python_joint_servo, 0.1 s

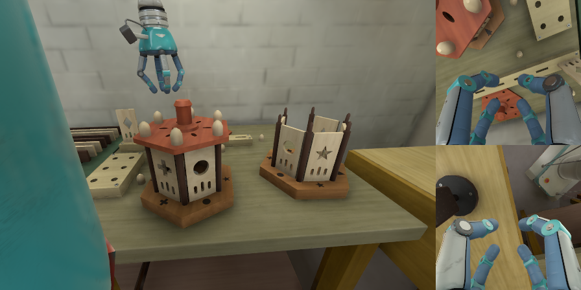R joints 80 74 -59 117 102 -97 -25, 421 -284 235, -1 -1 -100, 5 100 -1, 39, tips 0 -26 123, 26 0 123, 0 26 123, -26 0 123. L joints 62 118 -66 118 109 -76 4, 333 517 206, 2 0 -100, -98 21 -2, 37, tips 0 25 123, 24 0 123, 0 -25 123, -25 0 123. Torso joints 428. Base. Head 52 24. Camera 155 72 255, 56 72 -42, 78 -62 -2
right.servo_j([1.404, 1.297, -1.028, 2.045, 1.789, -1.695, -0.438])
right.gripper.move(0.039)
right.move_thumb(0.000, -0.026, 0.123)
right.move_index(0.026, 0.000, 0.123)
right.move_middle(0.000, 0.026, 0.123)
right.move_ring(-0.026, 0.000, 0.123)
left.servo_j([1.077, 2.068, -1.145, 2.062, 1.901, -1.319, 0.067])
left.gripper.move(0.037)
left.move_thumb(0.000, 0.025, 0.123)
left.move_index(0.024, 0.000, 0.123)
left.move_middle(0.000, -0.025, 0.123)
left.move_ring(-0.025, 0.000, 0.123)
torso.move(0.428)
base.move(0.000, 0.000, 0.000)
head.move(0.902, 0.422)

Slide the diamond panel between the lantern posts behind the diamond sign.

left.servo_j([1.034, 2.169, -1.208, 1.992, 1.951, -1.268, -0.016])
left.move_index(0.025, 0.000, 0.123)
left.move_ring(-0.026, 0.000, 0.123)
